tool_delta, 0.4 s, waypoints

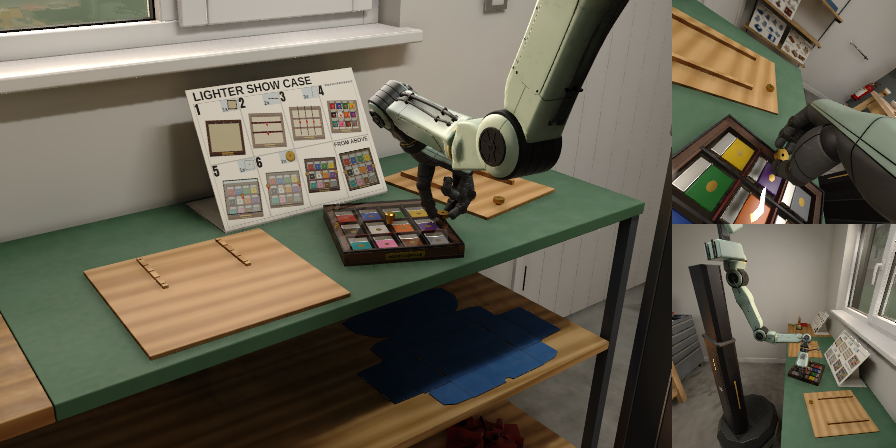R 219 578 1409, 0 100 -1, 96 0 28, 20, tips 20 37 148, 31 76 150, 8 76 149, -13 51 68. Base. Camera 629, 0 40 92, 100 -1 0

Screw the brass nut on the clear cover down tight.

R499500501500501424503t500498500i500502500m500502499r500499501 B500500500
